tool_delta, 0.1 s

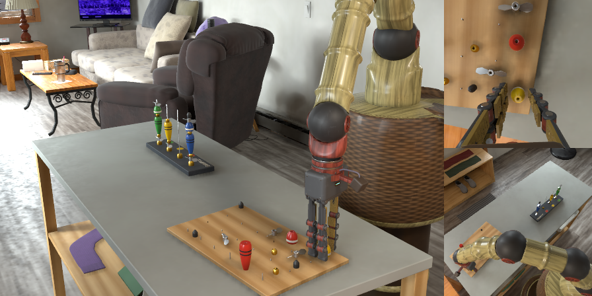R 207 593 1112, 0 100 1, 70 -1 72, 38. Base. Camera 628, -1 31 95, 100 3 0

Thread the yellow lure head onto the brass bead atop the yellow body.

R500501503500500500500
